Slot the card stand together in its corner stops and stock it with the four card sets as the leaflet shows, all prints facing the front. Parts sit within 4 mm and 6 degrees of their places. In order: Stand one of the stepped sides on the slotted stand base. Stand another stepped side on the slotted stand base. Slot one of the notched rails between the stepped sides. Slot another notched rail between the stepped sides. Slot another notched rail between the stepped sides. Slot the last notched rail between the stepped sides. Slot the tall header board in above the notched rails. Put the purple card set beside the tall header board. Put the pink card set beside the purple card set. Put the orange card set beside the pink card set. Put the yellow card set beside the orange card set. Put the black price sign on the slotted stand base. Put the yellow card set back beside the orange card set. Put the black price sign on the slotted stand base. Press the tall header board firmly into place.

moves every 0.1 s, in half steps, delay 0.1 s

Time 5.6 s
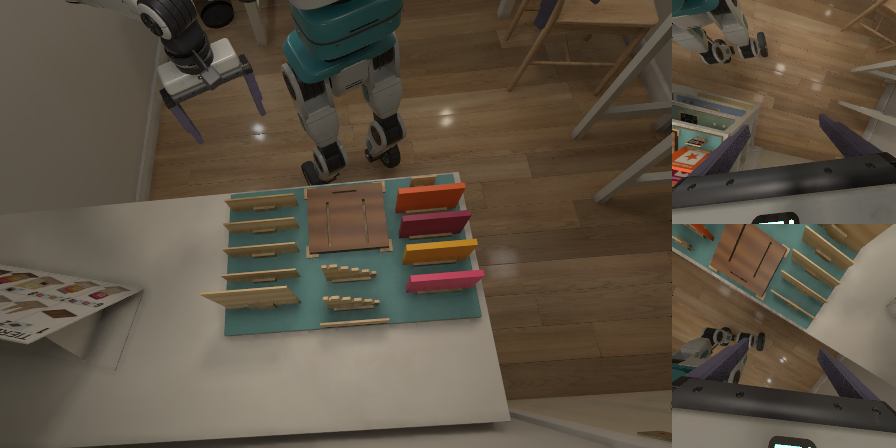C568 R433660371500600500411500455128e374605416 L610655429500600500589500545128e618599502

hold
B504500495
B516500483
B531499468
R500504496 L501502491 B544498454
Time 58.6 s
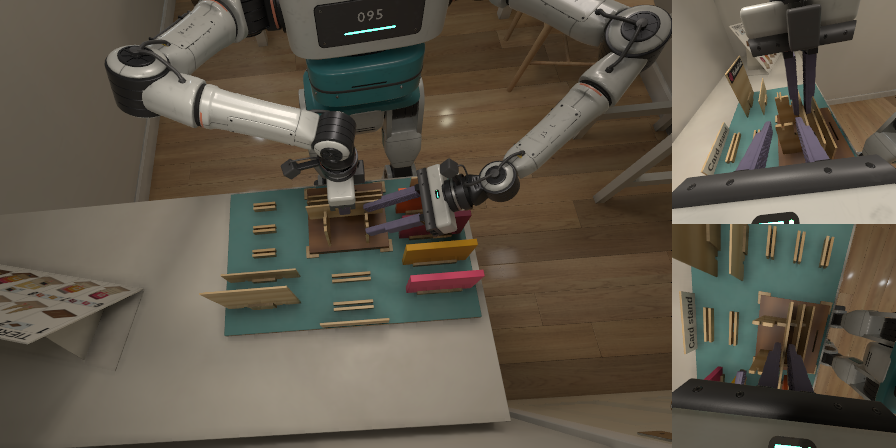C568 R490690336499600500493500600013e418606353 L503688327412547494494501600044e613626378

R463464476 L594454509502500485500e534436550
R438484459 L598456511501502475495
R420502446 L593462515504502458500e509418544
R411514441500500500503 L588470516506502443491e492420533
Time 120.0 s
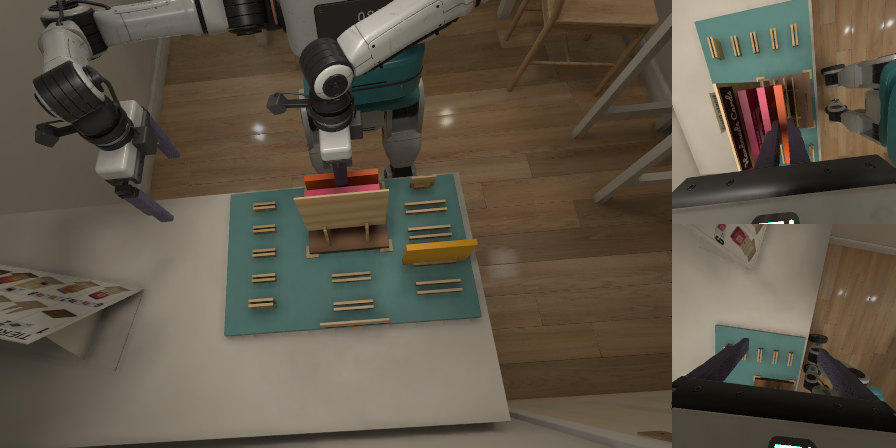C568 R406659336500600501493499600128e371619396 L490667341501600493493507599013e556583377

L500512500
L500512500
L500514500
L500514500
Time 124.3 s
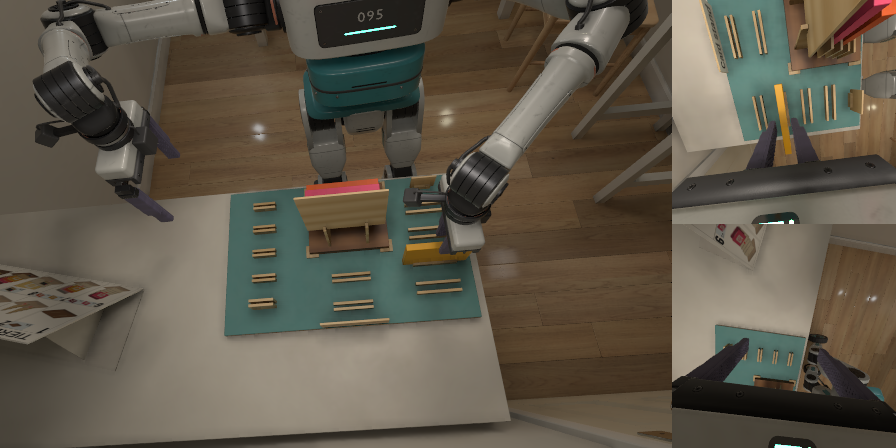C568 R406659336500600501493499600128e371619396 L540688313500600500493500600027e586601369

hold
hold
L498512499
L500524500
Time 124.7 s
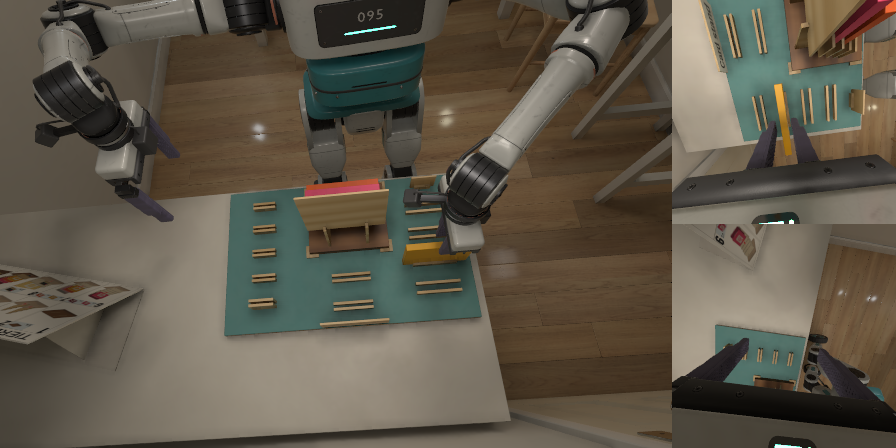C568 R406659336500600501493499600128e371619396 L540689313500600500493500600027e586602369

L500528500
L500520500
L500512500
hold
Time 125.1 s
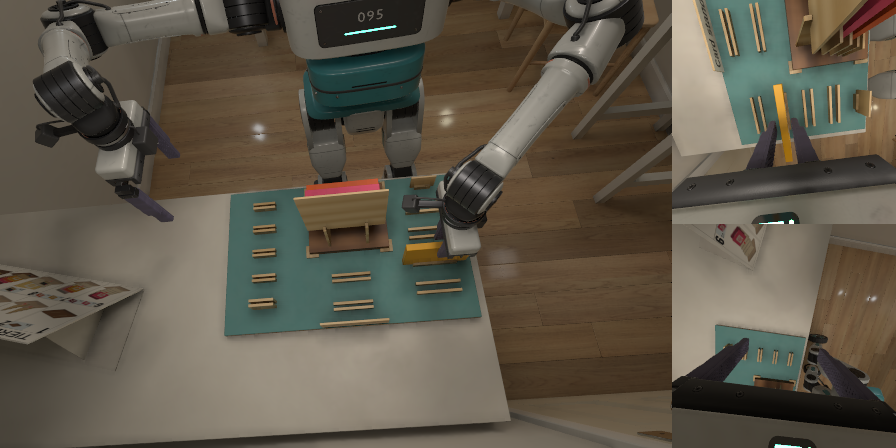C568 R406659336500600501493499600128e371619396 L540694313500600500493500600027e586604368

hold
L500500500500500500482
hold
hold
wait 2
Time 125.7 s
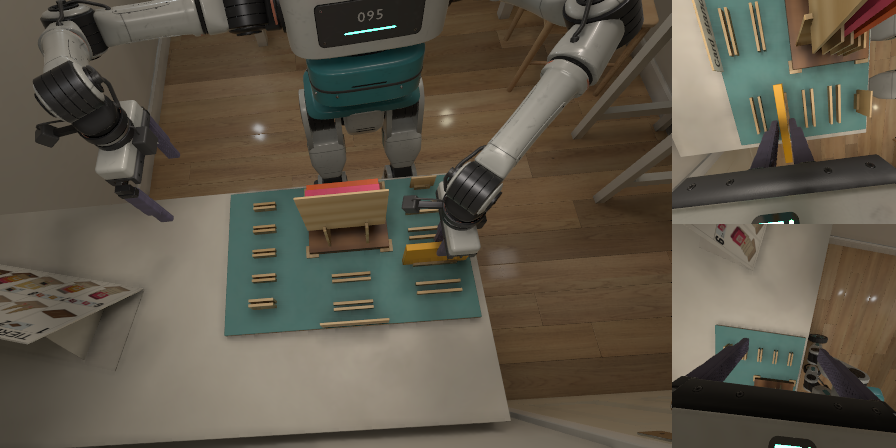C568 R406659336500600501493499600128e371619396 L540694313500600500493500600014e586604368

hold
L500500500500500500495
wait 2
L500478500
L500454500
L500428504
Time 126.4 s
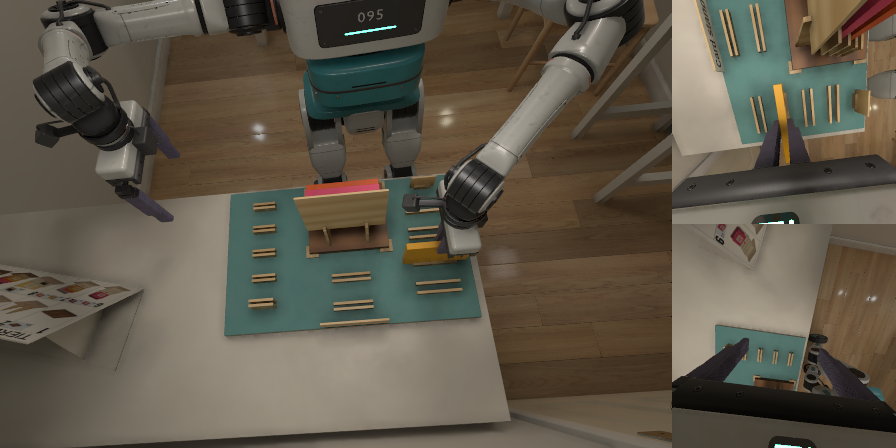C568 R406659336500600501493499600128e371619396 L541691313500600500493500600013e586604368

L498412511
L498408527e510450531
L496416546498500499500e516446540
L496432570e528448547
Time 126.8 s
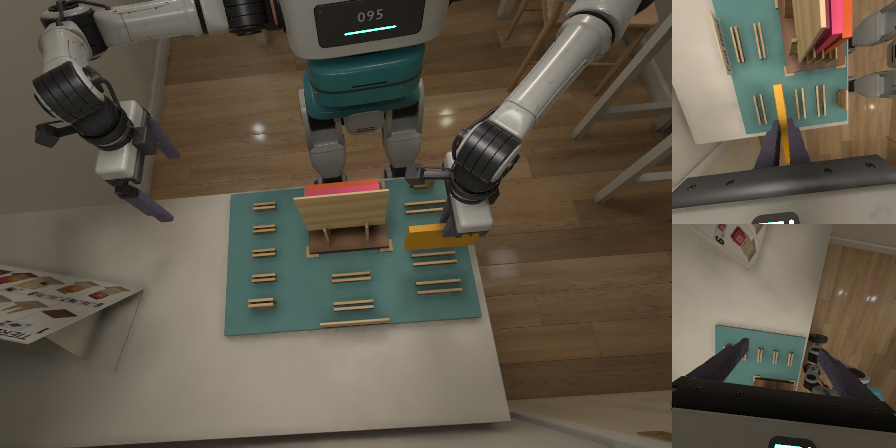C568 R406659336500600501493499600128e371619396 L540673317500600500493500600013e588595373

L494450585500500500500e535456548
L489468593499500502500e534462550
L483480597e525466545
L465484591498500499500
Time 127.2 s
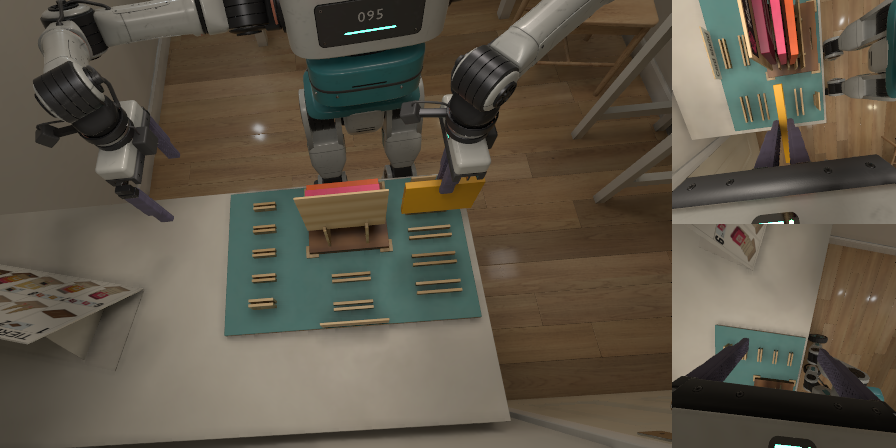C568 R406659336500600501493499600128e371619396 L538663336500600497493503600013e594585384

L447484583
L429488565500500500500
L414492545499500502500
L403494524497500501500e422478487
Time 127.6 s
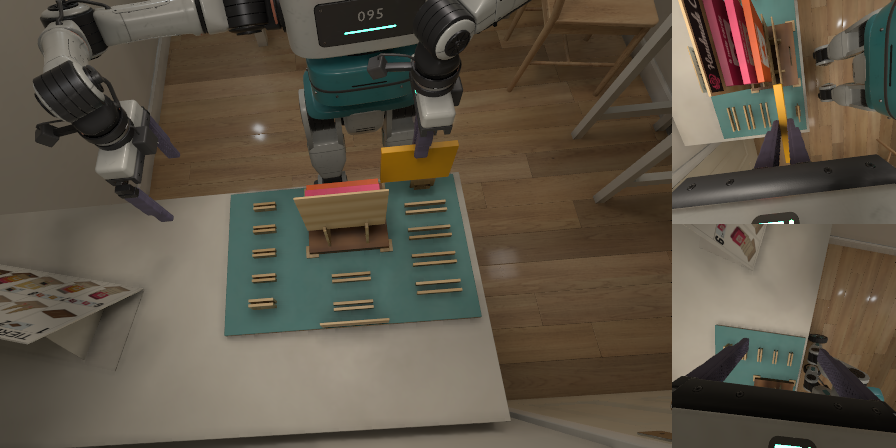C568 R406659336500600501493499600128e371619396 L526660352501600496493504600013e592578389

L398496508e411484483
L397500498e408496479
L399506490497500501500
L410516480
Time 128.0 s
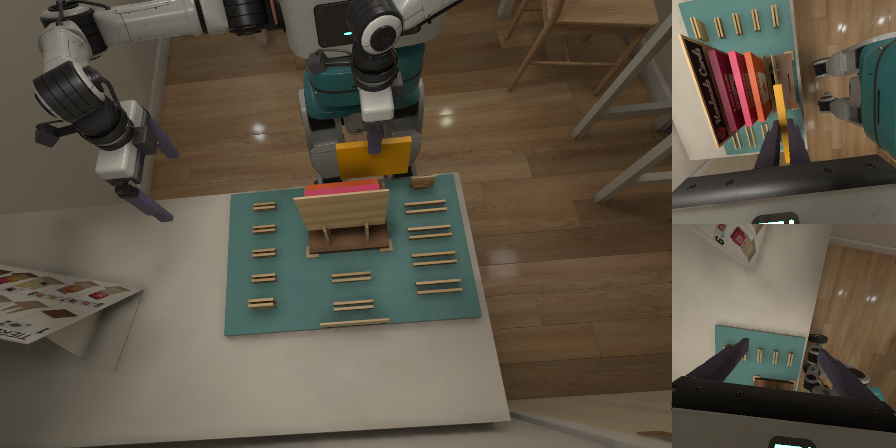C568 R406659336500600501493499600128e371619396 L503659353501600495493505600013e573575385

L424526476
L451532476
L479532476
L496520484
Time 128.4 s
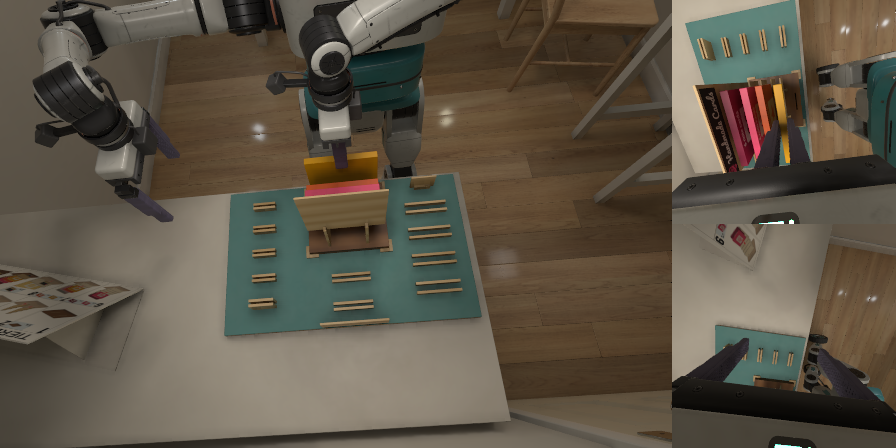C568 R406659336500600501493499600128e371619396 L489665348501600494493506600013e557580380

L502508489
L501502494
hold
hold
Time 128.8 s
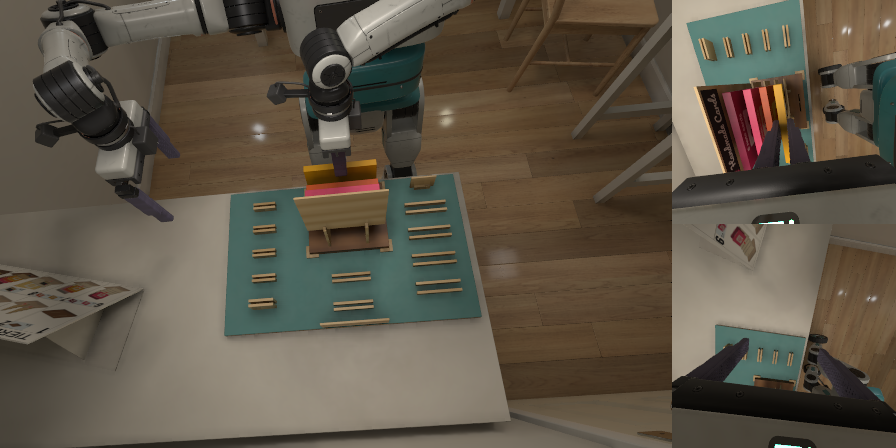C568 R406659336500600501493499600128e371619396 L489667346501600494493507600013e556581378

hold
L501508498
L501516498
L500518500
L500516500
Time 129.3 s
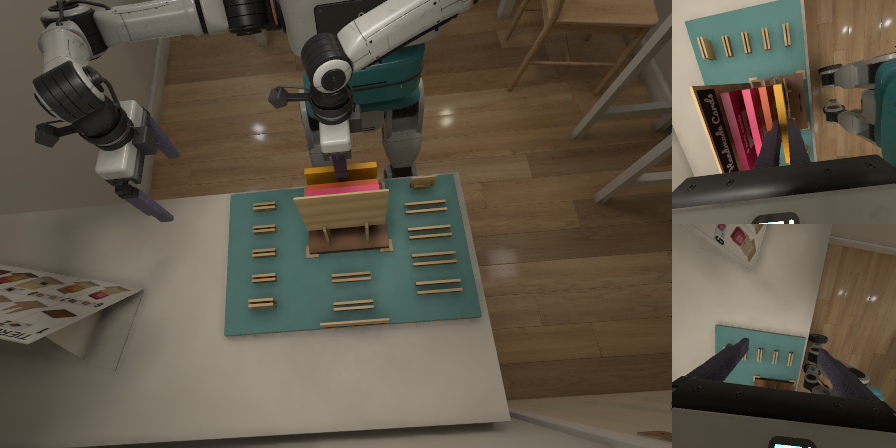C568 R406659336500600501493499600128e371619396 L489670346501600493493507600013e556582377

L500516500
L500516500
L500514500498500499500
L500514500
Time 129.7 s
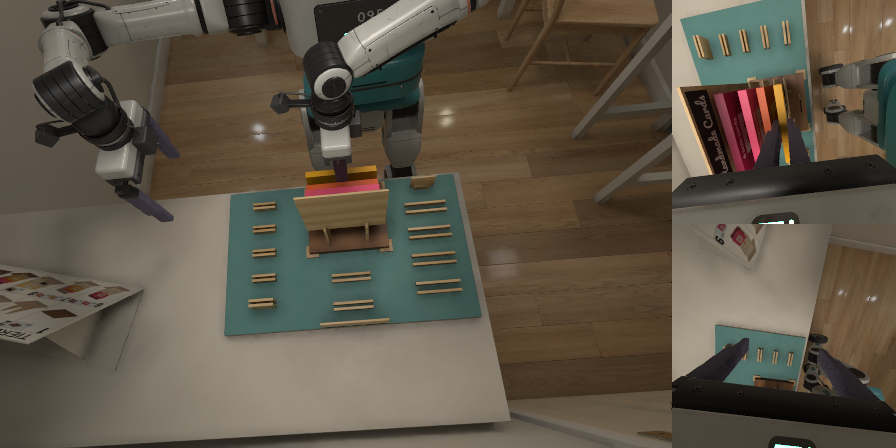C568 R406659336500600501493499600128e371619396 L489673346501600493493507600013e556583377

L500514500
L502514501
L500512500
L500512500
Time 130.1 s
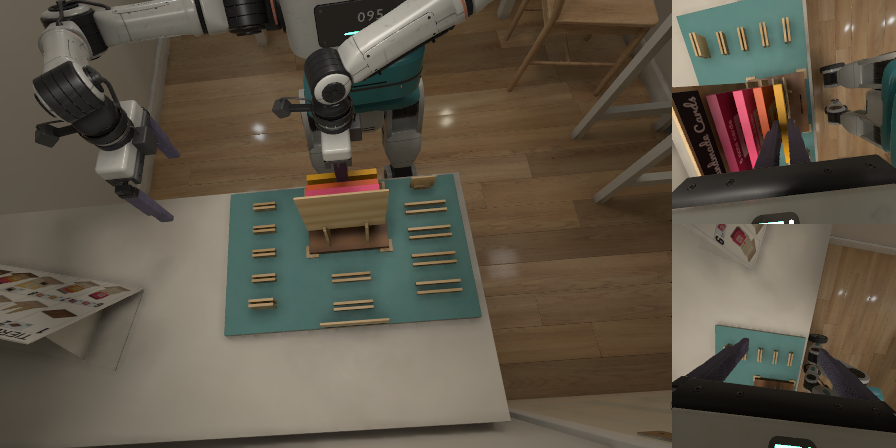C568 R406659336500600501493499600128e371619396 L490676346501600493493507600013e555584376

L500512500
L500510500
hold
hold
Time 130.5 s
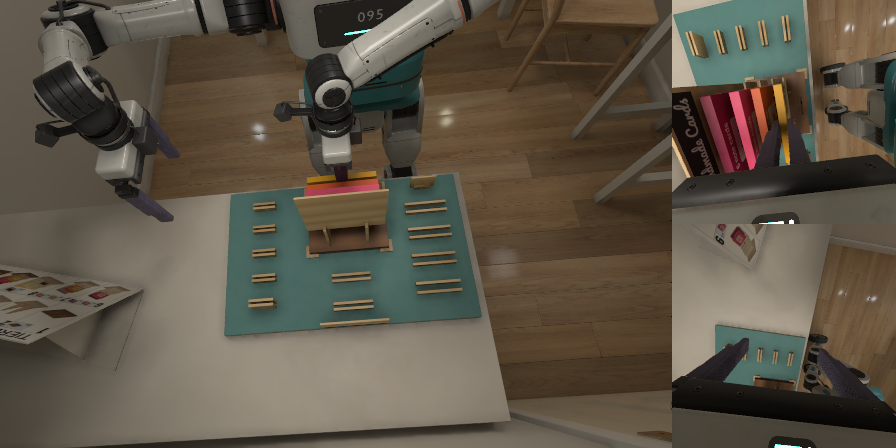C568 R406659336500600501493499600128e371619396 L489678346501600493493507599013e555585375

L501502498500500500510
L501502498500500500506
hold
hold
hold
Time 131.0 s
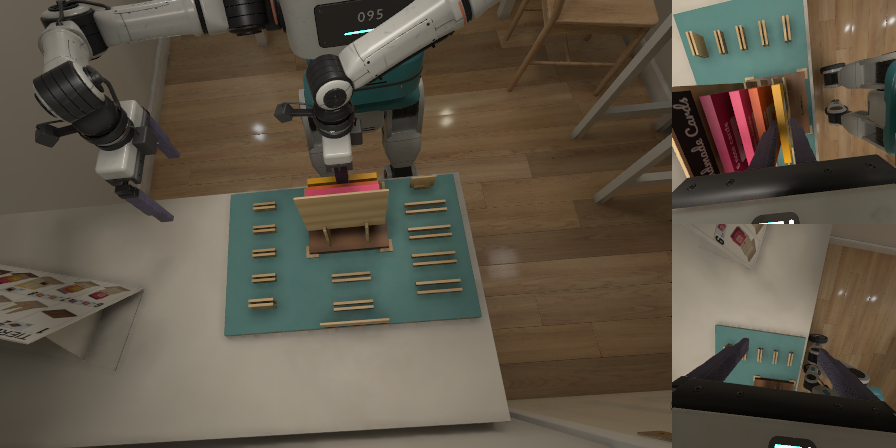C568 R406659336500600501493499600128e371619396 L490679346501600493493507600021e555585375

hold
L499496502e500494504
L501478503e501486510
L502456504500502500503e508482514
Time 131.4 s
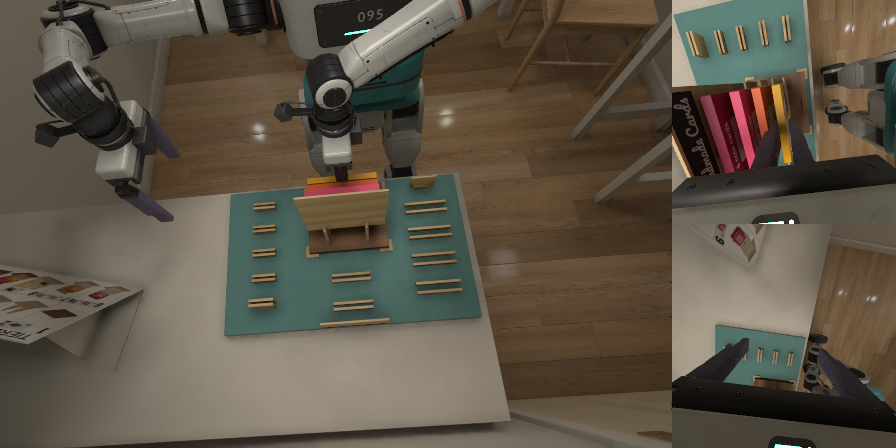C568 R406659336500600501493499600128e371619396 L490678346501600493493507599019e555585375

L509440508500510500500e523480516
L521438512502522501511e536480514
L538460515503536499500
L552492519502550497510
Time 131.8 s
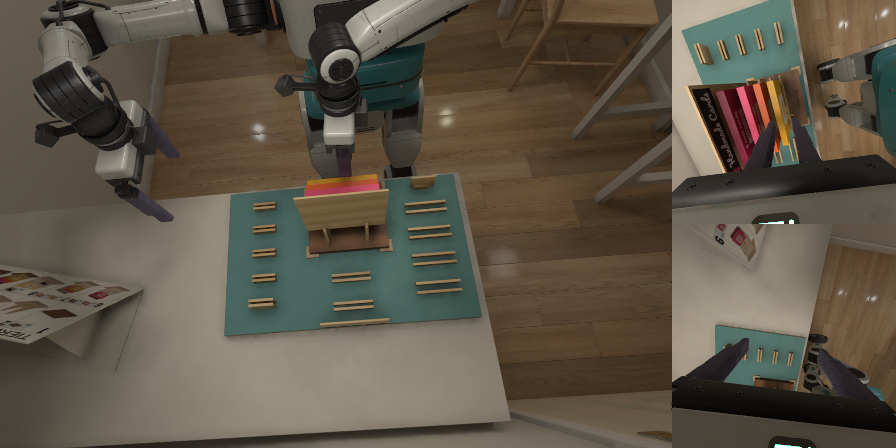C568 R406659336500600501493499600128e371619396 L493666348500600493505507600030e560580379

L565522519502560497500
L570538520502566497510
L572546519502568497500
L571548521503568495509e570532495
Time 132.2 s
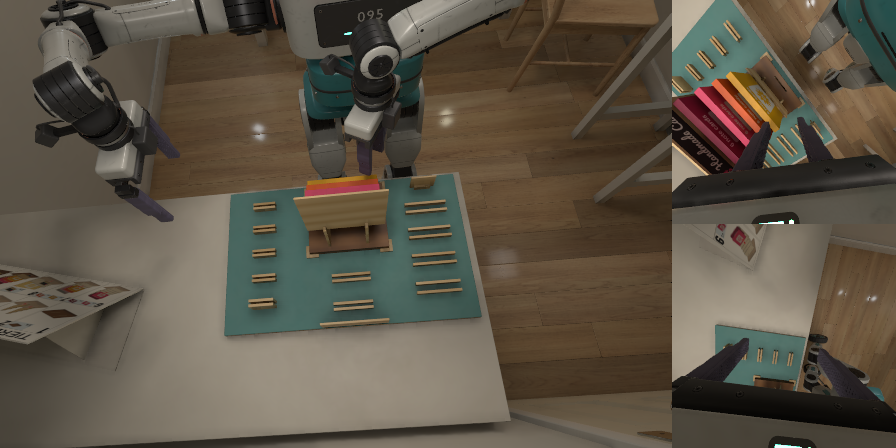C568 R406659336500600501493499600128e371619396 L507671352499600494549506587050e575583378

L571550521505568496500e568532498
L571552521505568496510
L575566523503568495500
L570582522506568494509
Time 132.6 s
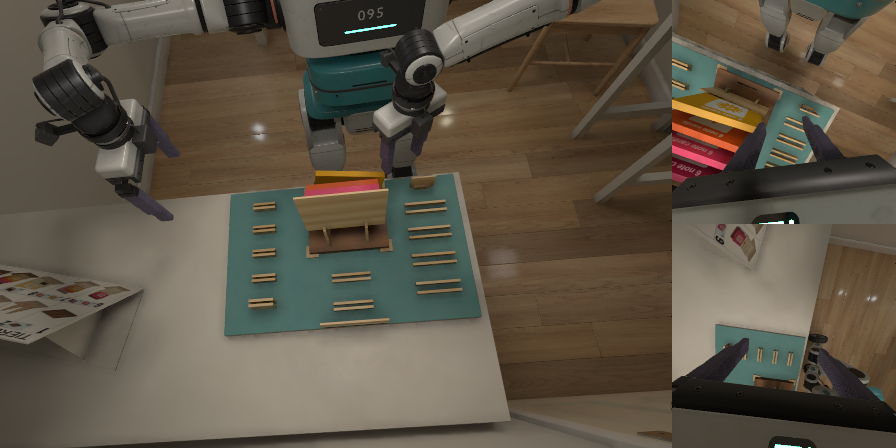C568 R407659336500600500493500600128e371619396 L523679357498600495586505551067e592590378

L559594518507562492500
L544596512507554492505e523548488
L529578510504536493500
L518550506502518497500
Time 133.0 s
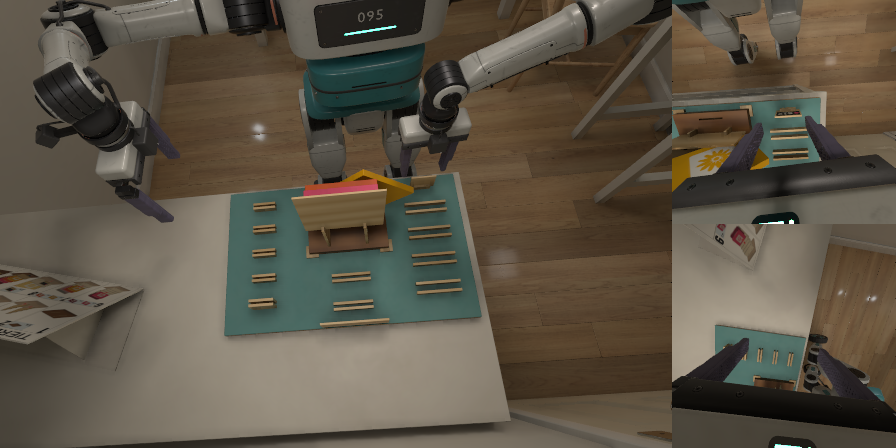C568 R406660336500600501493499600128e371619396 L536698360499600498599501511078e604601378

L508528502
L501514498
hold
hold
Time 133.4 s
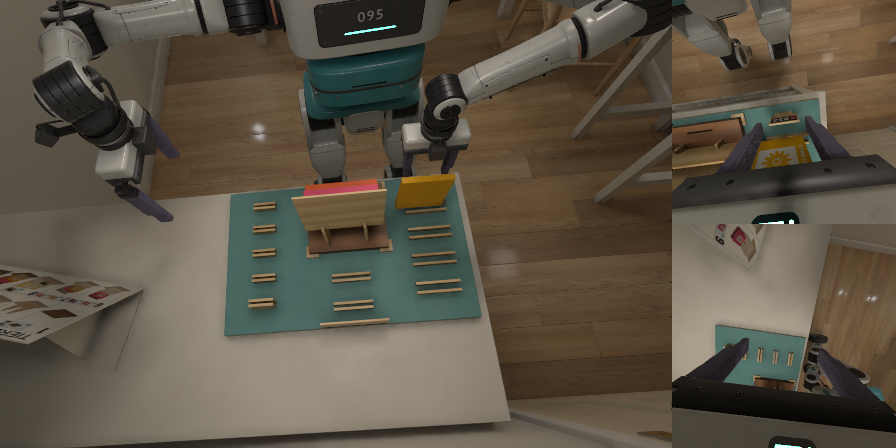C568 R406659336500600501493499600128e371619396 L537704361500600499600500506078e604605377

hold
hold
hold
hold
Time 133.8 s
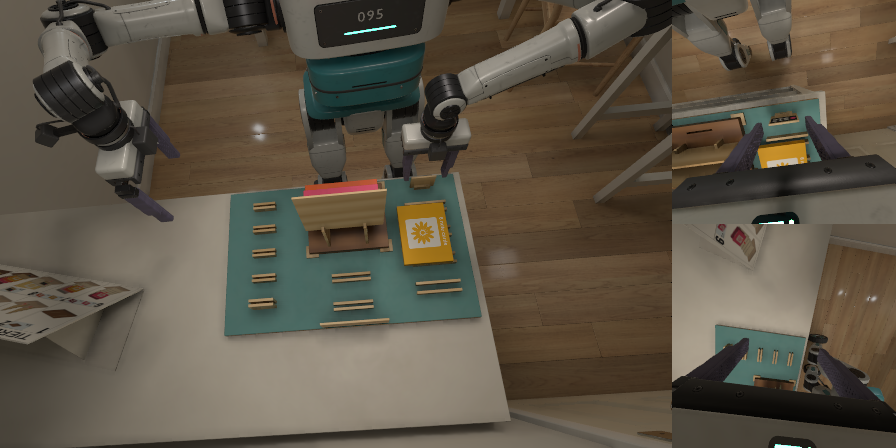C568 R406659336500600501493499600128e371619396 L537704361500600499600500507078e604605376

L502512501
L502524501497500501500
L500528500
L499522502
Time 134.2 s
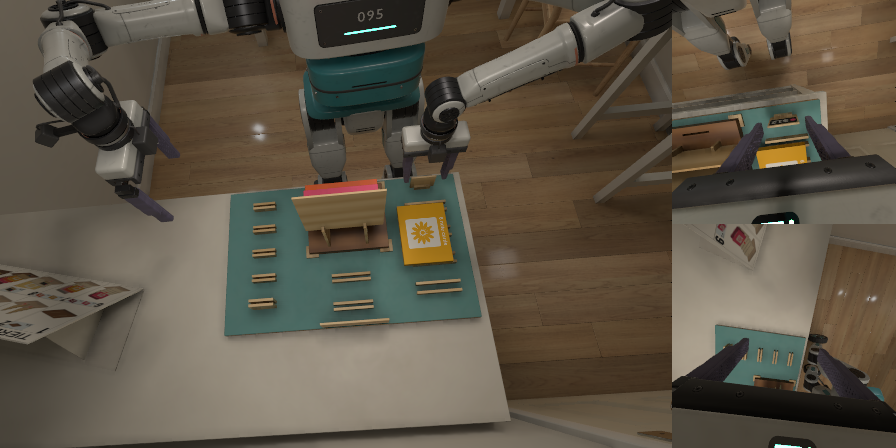C568 R406659336500600501493499600128e371619396 L537707361500600498600500507078e604606376

L500512500
L500504500
hold
L500500500499500502460
L500500500499500502460
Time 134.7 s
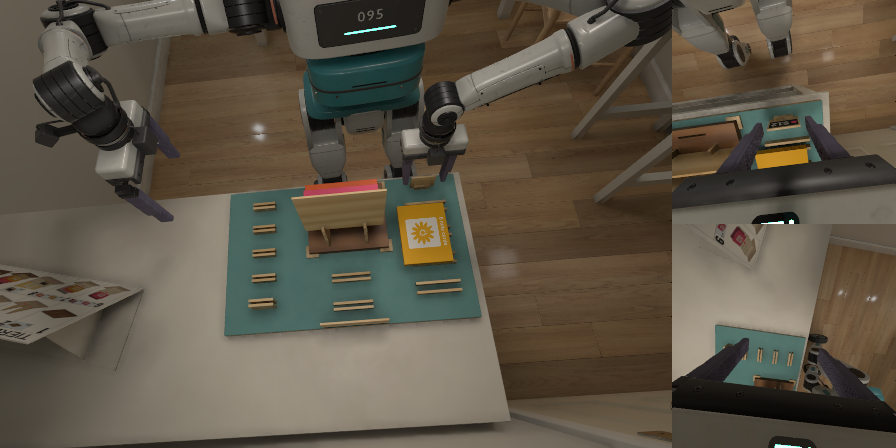C568 R406659336500600501493499600128e371619396 L537709361500600498600500507078e603608375

L502500501500500500460
hold
L500500500500500500460
L500500500500500500490
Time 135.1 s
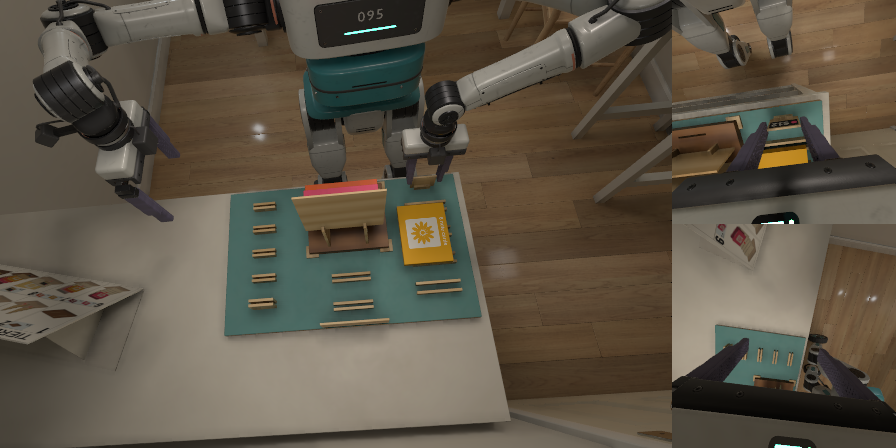C568 R406659336500600501493499600128e371619396 L537709361499600497600501507059e604608375

L500500500500500500490
L500500500500500500490
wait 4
L500480500
L498458499
L496434500e502462520
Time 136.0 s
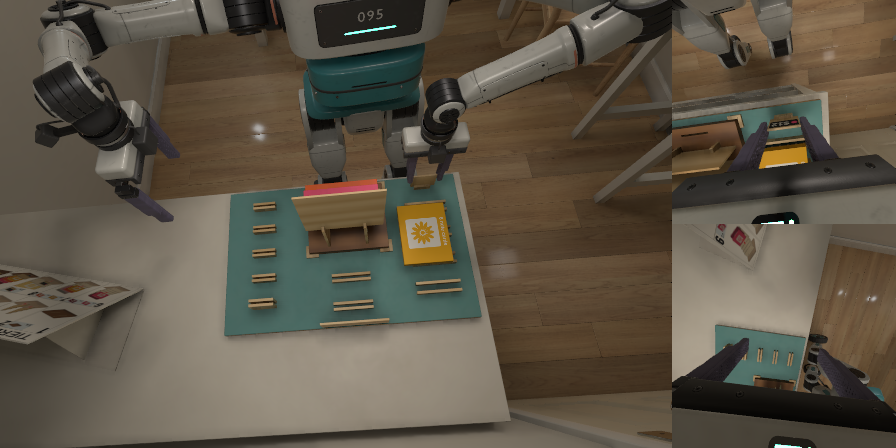C568 R406659336500600501493499600128e371619396 L537706361499600497600501507059e604607376

L488420500e500458521
L470424499e483462509
L453442498e461468491
L430468494e437478473
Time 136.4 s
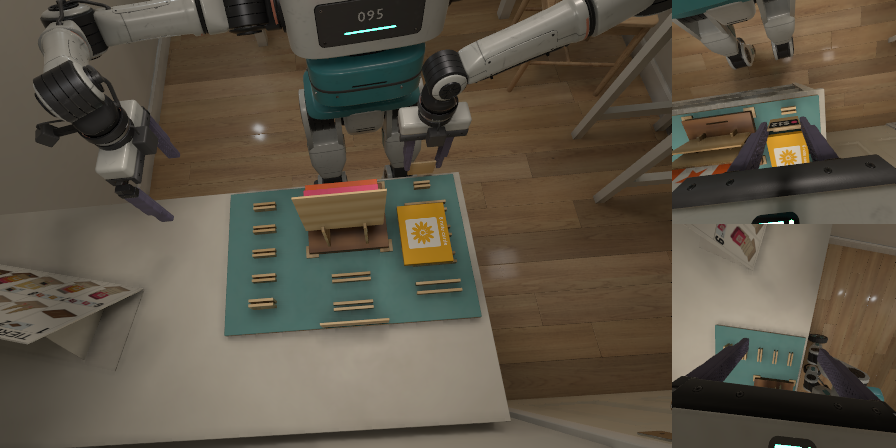C568 R407659336500600501493499600128e371619396 L533690361499600497600501507059e604599379

L412488492e420490463
L403500492e409498461
L403506492e408502467
L403510492e408508472
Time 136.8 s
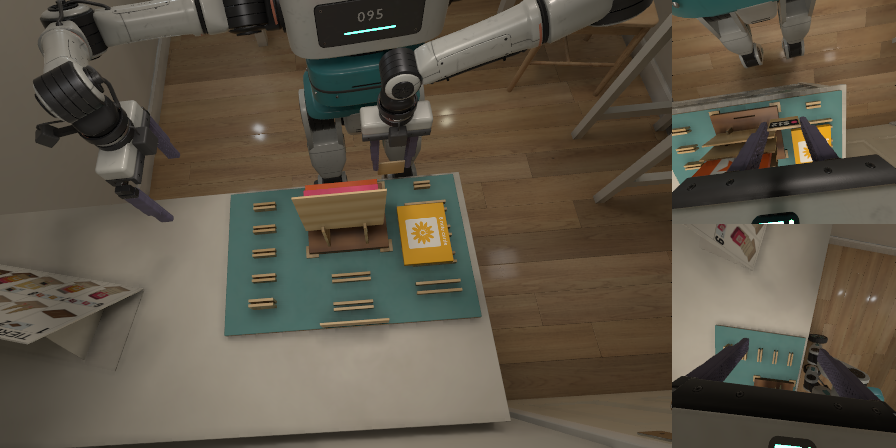C568 R406659336500600501493499600128e371619396 L514688359500600498600500507059e587596372

L403516492e410514475
L409524493e414520480
L422534494e426524484
L452538495
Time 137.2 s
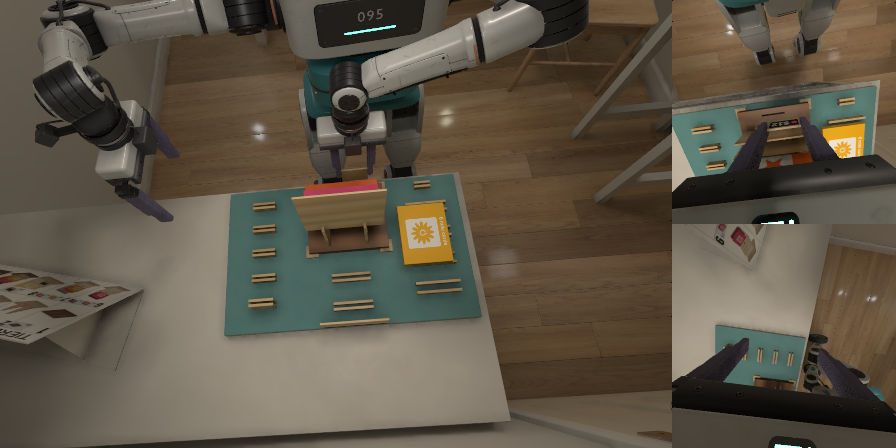C568 R406659336500600501493499600128e371619396 L493692358500600498600500507059e566599366

L479536497
L494522499
hold
hold
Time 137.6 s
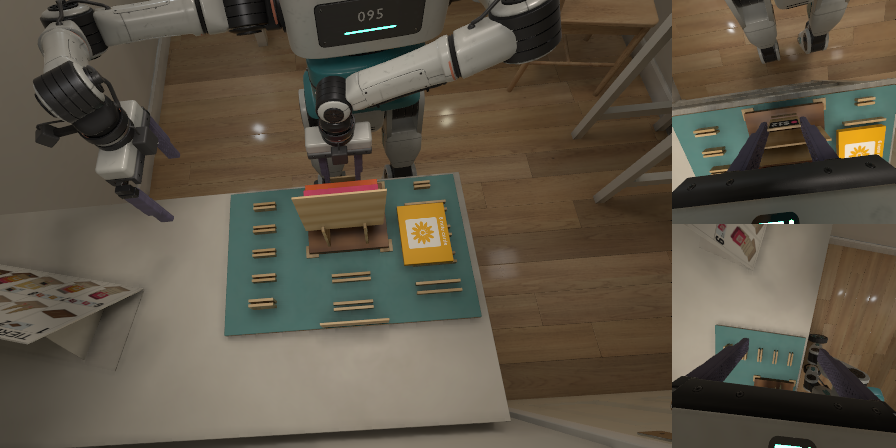C568 R406659336500600501493499600128e371619396 L488698357499600497600501507059e559603364

hold
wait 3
L500512500
L500522500
L500524500501500498500
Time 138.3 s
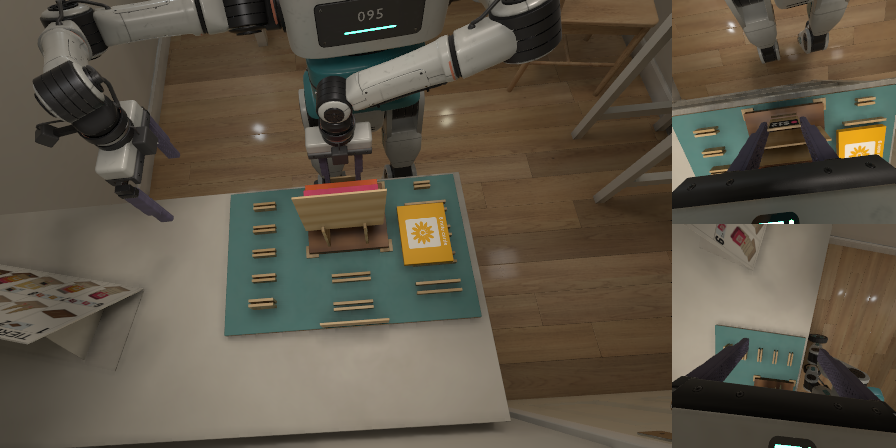C568 R406659336500600501493499600128e371619396 L489699357499600497600501507059e559604364

L499520497
L498516499
L500512500
L500510500
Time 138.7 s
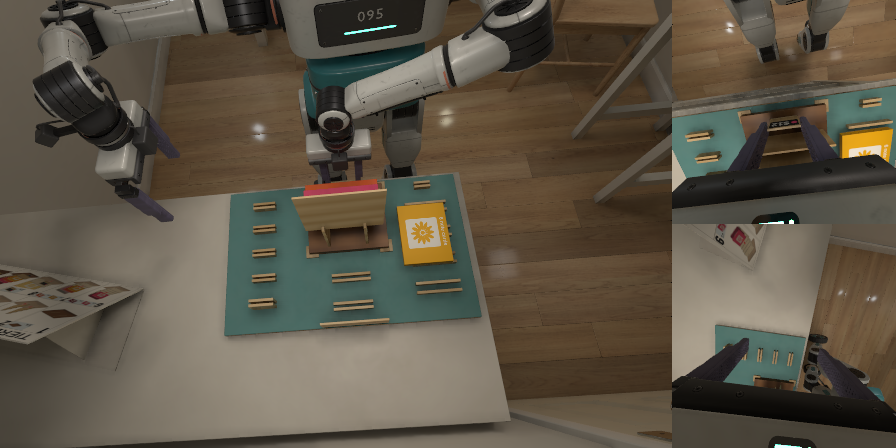C568 R406659336500600501493499600128e371619396 L488704357500600498600500507059e557606363

L500510500
hold
hold
hold
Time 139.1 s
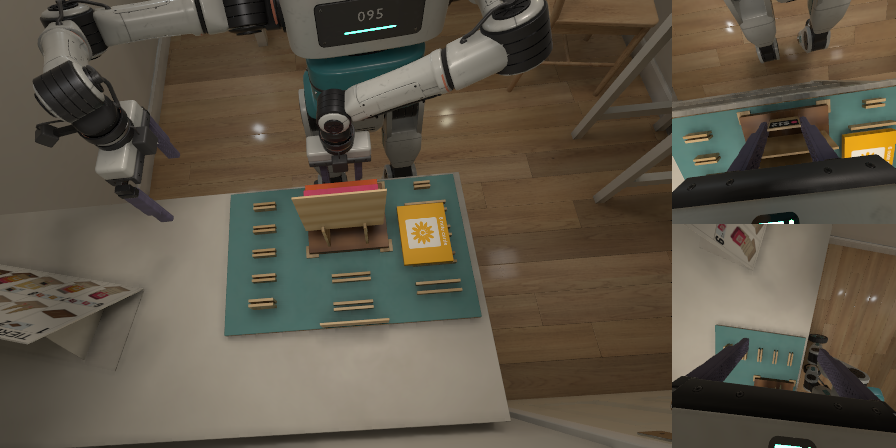C568 R406659336500600501493499600128e371619396 L488705357500600497600500507059e557607363

L502506501
L502512501
L502514501
L502512501
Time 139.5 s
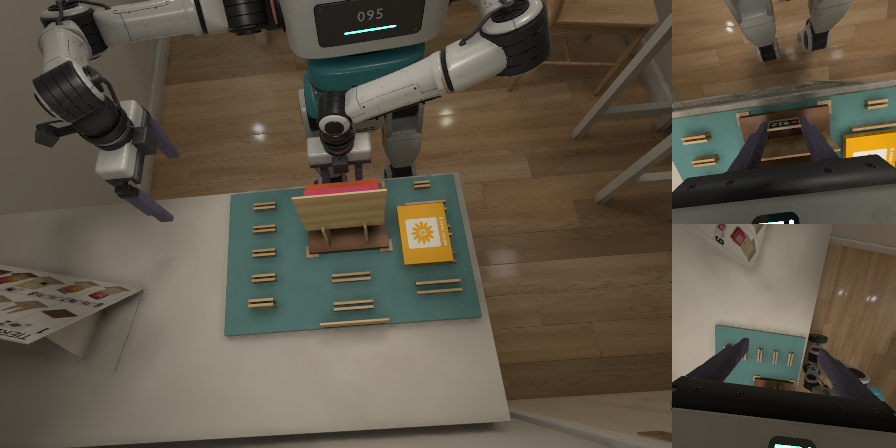C568 R406659336500600501493499600128e371619396 L488707357500600497600501506059e557608363

hold
hold
hold
L502480501
L502456501
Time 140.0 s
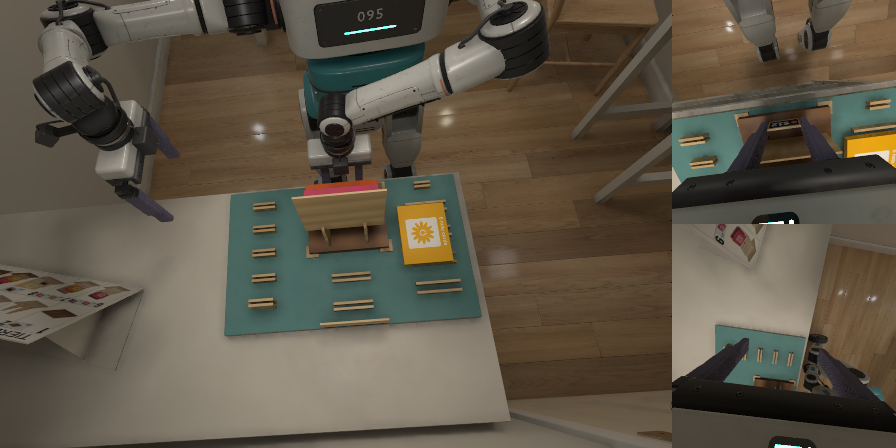C568 R406659336500600501493499600128e371619396 L488708357500600497600501506059e557608363

L503428499
L507412500e524452519
L524416502
L541432505
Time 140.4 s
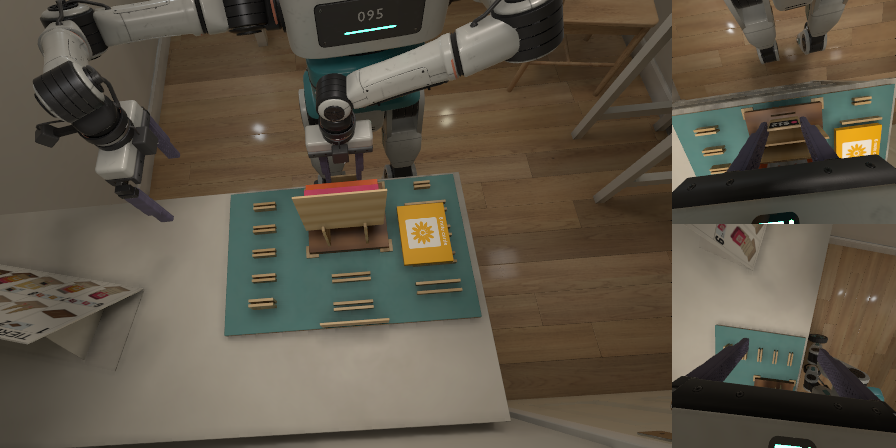C568 R406659336500600501493499600128e371619396 L489694357500600497600500507059e560601365

L561462506
L579492507
L594512506
L600522507e587502521
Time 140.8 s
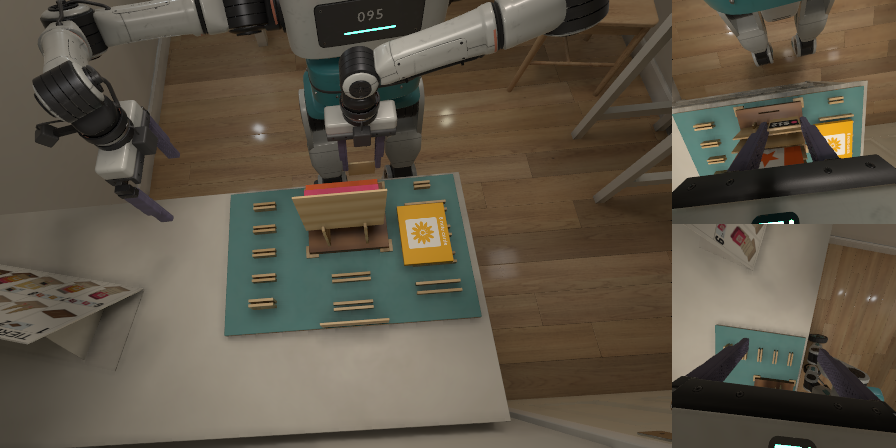C568 R406659336500600501493499600128e371619396 L502685358499600497600501507059e574596369

L599528509e586504527
L597530508e585510529
L593534508
L584538507
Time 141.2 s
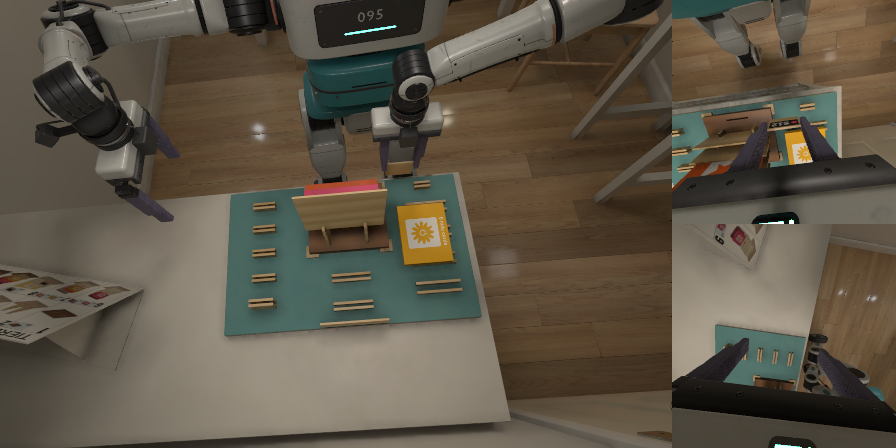C568 R406659336500600501493499600128e371619396 L524690360499600497600501507059e594598374

L557538506
L530534504
L512520500
L503506499
